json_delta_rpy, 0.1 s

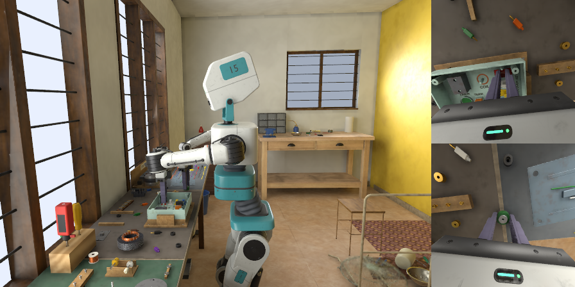R 350 -395 20, 0 0 -100, -23 -97 0, 36. L 413 -61 51, 0 0 -100, 2 -100 0, 13. Base. Camera 43 1364 576, 6 -99 -15, -100 -6 -2

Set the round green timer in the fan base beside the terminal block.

{"right": {"grip": 0.00}, "left": {"grip": 0.22}}
